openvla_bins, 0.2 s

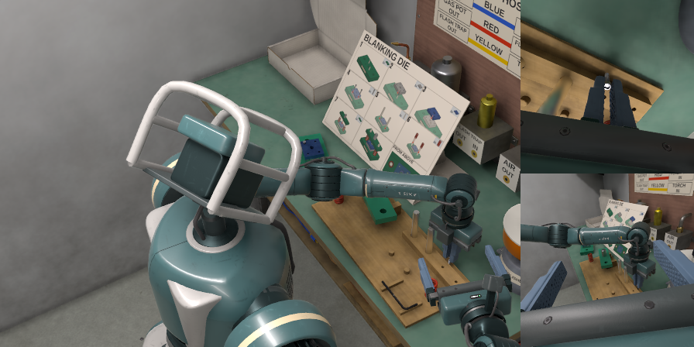R 351 155 1179, -7 -62 78, 98 -20 -7, 110. L 448 190 1547, 9 73 67, 62 49 -61, 9. Base. Camera 1275, -9 -73 -67

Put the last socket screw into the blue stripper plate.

128 128 128 128 128 128 255 128 124 125 128 128 128 0 128 128 128
